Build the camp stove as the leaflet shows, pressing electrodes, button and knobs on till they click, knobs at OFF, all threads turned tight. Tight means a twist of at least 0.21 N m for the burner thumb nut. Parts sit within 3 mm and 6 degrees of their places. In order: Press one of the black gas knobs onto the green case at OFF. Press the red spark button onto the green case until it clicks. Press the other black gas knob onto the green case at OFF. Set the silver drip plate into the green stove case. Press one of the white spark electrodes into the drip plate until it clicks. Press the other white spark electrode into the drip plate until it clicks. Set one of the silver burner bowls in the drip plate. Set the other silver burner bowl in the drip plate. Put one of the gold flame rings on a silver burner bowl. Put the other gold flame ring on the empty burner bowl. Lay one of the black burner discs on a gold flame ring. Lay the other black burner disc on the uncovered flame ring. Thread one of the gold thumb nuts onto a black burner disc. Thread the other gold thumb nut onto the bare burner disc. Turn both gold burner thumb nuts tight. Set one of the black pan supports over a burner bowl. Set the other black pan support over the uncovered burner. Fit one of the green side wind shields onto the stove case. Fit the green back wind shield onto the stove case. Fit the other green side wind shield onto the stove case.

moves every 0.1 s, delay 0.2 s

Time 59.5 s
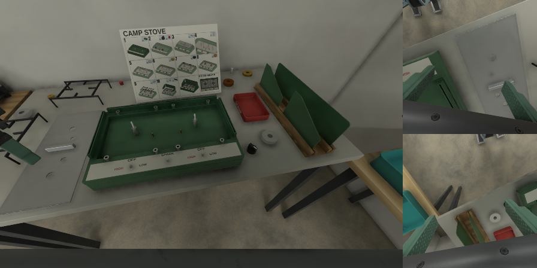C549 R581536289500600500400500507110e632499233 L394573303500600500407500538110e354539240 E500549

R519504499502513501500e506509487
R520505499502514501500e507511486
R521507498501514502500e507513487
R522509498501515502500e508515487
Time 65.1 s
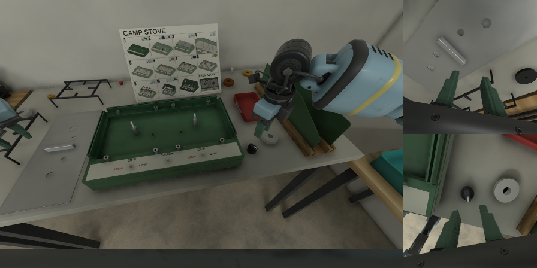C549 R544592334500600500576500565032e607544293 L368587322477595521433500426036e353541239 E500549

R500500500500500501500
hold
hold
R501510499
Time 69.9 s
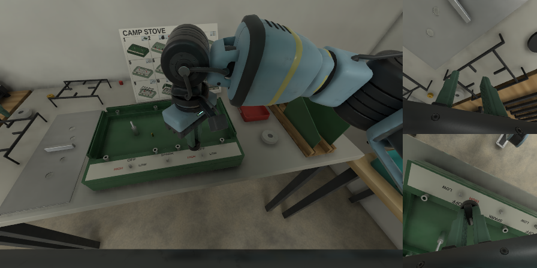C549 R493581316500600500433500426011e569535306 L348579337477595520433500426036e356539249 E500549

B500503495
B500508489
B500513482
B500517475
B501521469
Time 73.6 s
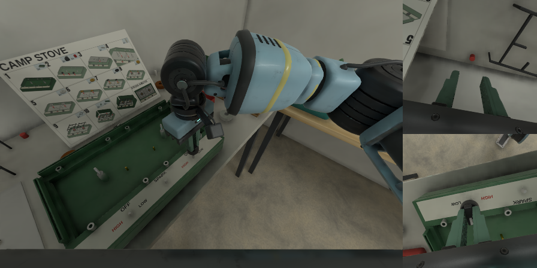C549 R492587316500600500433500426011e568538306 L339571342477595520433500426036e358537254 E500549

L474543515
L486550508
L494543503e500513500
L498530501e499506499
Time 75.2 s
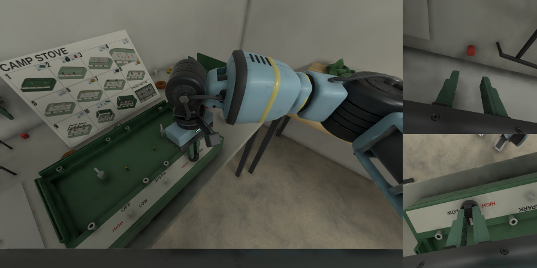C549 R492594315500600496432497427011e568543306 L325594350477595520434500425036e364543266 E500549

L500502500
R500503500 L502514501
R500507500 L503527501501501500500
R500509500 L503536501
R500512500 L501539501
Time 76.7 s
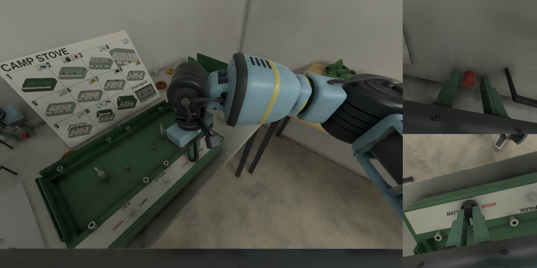C549 R492595316499600497432497427011e568544307 L326614351477595521433501426036e364551267 E500549

hold
L499501502
hold
hold
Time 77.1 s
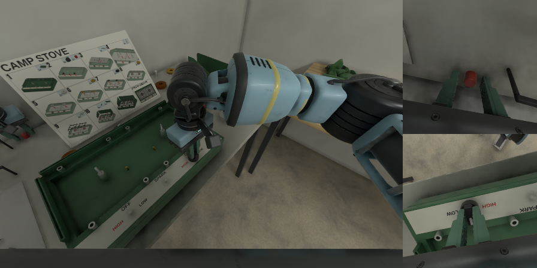C549 R492595316499600497432497427011e568544307 L326614351477595521433501426036e365552268 E500549

R500510500 L499501502
R500502500
R500499500
R500498500
R500497500
hold
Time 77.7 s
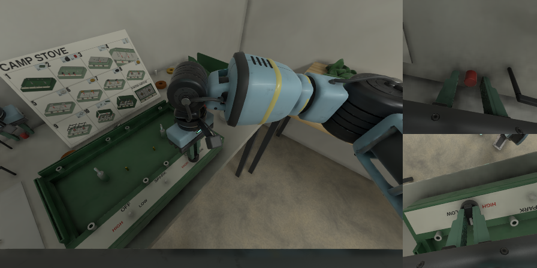C549 R492595315499600497432497427011e569543306 L326614351477595521433500426036e365551267 E500549

hold
L501500499499500500500
L502499498
hold
L500500499
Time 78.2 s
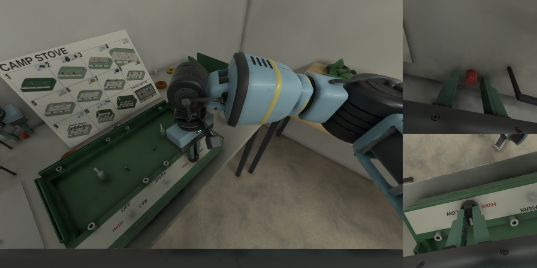C549 R492595315499600497432497427011e569544306 L326614351477595521433500426036e365551267 E500549

hold
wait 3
L501501498
hold
L500500498
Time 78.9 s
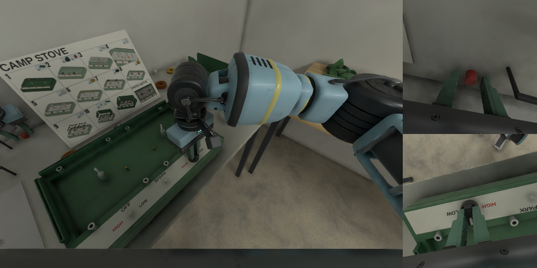C549 R492595315499600497432497426011e569544306 L327614351477595521433500426036e365551267 E500549

hold
hold
R500497500499500499521 L500501500500500500464
hold
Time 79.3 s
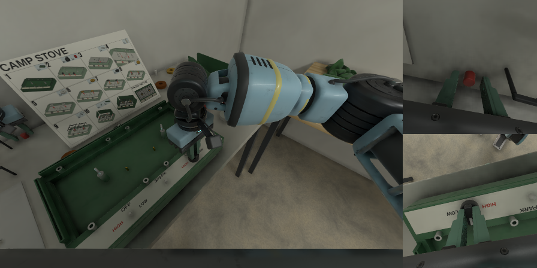C549 R492595315499600497432497426011e569544306 L327614350477595521433500426036e364551266 E500549

hold
hold
hold
hold
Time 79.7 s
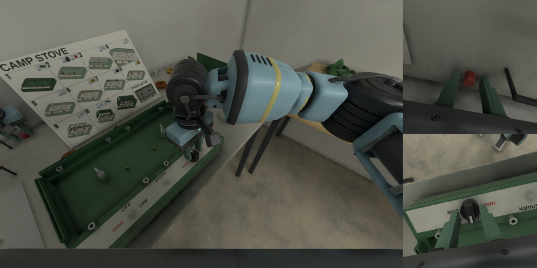C549 R492594315499600496432497426032e568543306 L327614350477595521433500426026e364551266 E500549

L500499500
R500490500 L501489500
R501476501 L501476500
R508468507500502500500 L503463498e495483493
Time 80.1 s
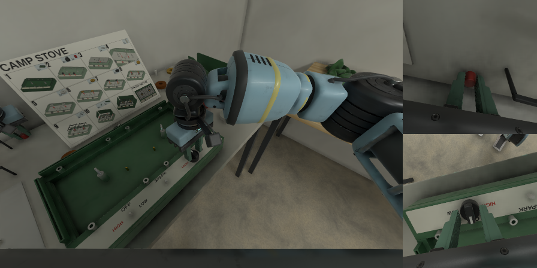C549 R492594315499600496432496426032e568543306 L327613350477595520433500426017e364551266 E500549

R516469515500506500500 L506455494
R519477519500522500500 L512453491
R517485518500540499500 L518456488499501500500
R518492519501550499500 L523463485496511502500
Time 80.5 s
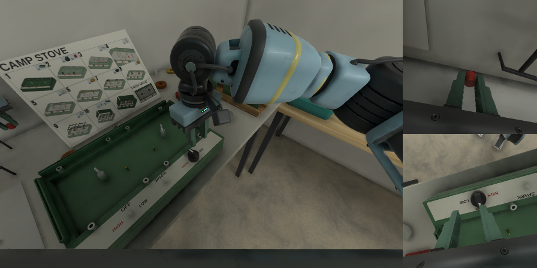C549 R496581320499600496427496432032e570537306 L329596348477595521433500426017e362545263 E500549

R519494520501551499500 L527470482491524504500
R522496523501551499500e513492497 L532476478487535505500
R523498525501551499500 L537482474485543506500
R525498526501552500500 L543489470483547505500e494495485
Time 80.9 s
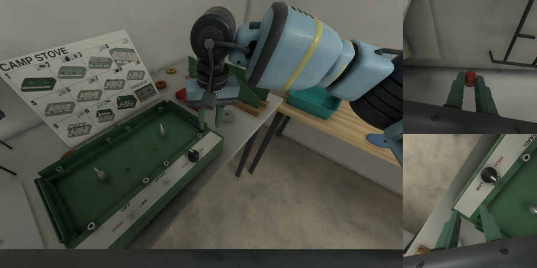C549 R504577328499600496400499498032e576534305 L340581341478596518418491444017e358540256 E500549

R526498527501552500500 L547493468483548504500e495495486
R527499528501552500500 L551498466484548503500
R526500528502551499500 L553502466484548502500
R525499527502550499500 L555503467484548500500
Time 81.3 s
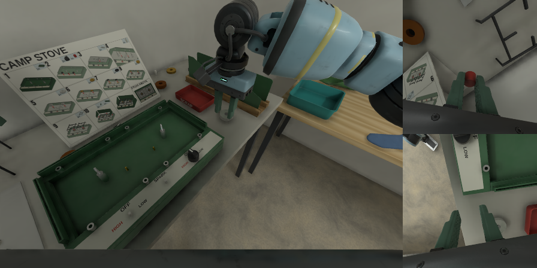C549 R516576340498600497428500570032e582531303 L359576328480597510403479513017e356538249 E500549

R525499526502549500500 L557504468484548499500
R521499522501541500500 L559504470485549498500
R515499515501529500500 L561503474485549497500e505496516
R507500508501515500500 L561503477486549496500e509493524
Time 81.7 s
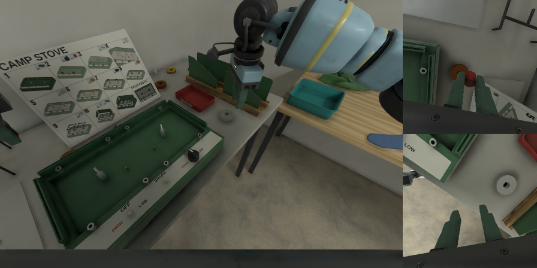C549 R527576352499600500494500600032e585531302 L382577314483598500437489577017e355538247 E500549

R502500503501505500500 L562504479486549494500e513494530
L563504482486548493500e517495536
R500499500500500500500 L564503485487548492500
L565503487487548491500
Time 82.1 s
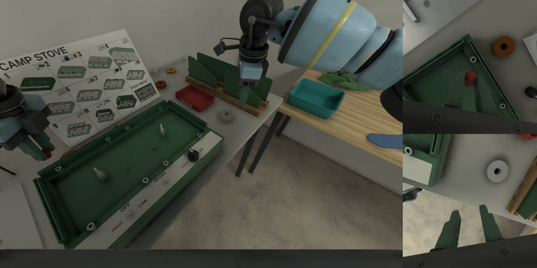C549 R529576355499600500514500599032e585531302 L408578304486599491504509599017e359537256 E500549

L564503490488548490500
L565502492489547489500e538499546
L565502493489546488500
L563503493489546486500
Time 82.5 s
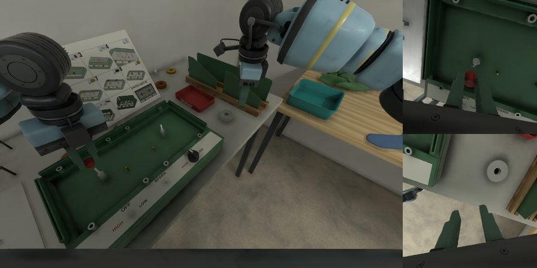C549 R529577355499600500515500599032e585531302 L436579299489598482570521568017e370536275 E500549

L559504493490546485500e545500533
L553510494492541486500e542502527
L545515495494534488500e536510521
L531521497496521492500
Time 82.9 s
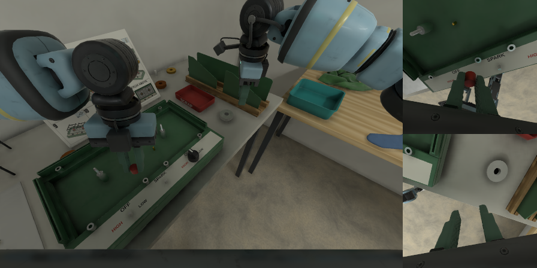C549 R529576355499600500514500599032e585531302 L463580296492596473599510504017e390536292 E500549

L517523499
L506517500500501499500
L502507500
hold
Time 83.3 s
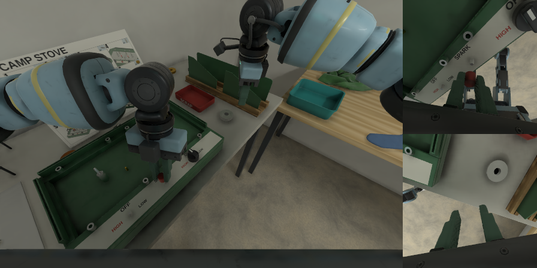C549 R529576355499600500514500599032e585531302 L474589295493595470598500478017e402542299 E500549

hold
hold
hold
L499499501
hold
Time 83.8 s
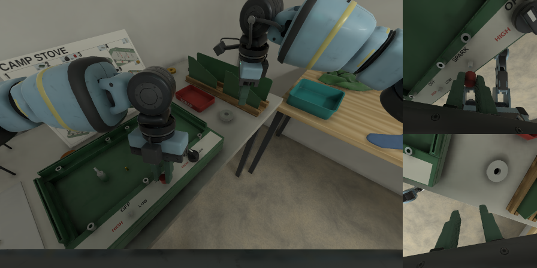C549 R529576355499600500514500599032e585531302 L475590295493595470598500478017e402543299 E500549

hold
hold
L500504502
L500508504
L500512503
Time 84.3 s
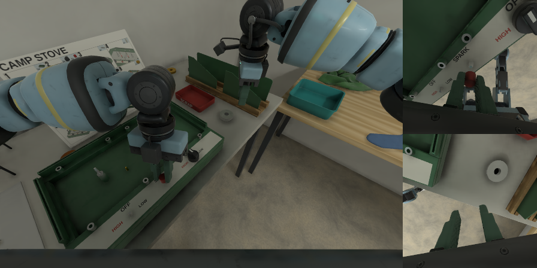C549 R529576355499600500514500599032e585531302 L474590296493595470598500478017e402543299 E500549

L500514501
L500510500
hold
hold
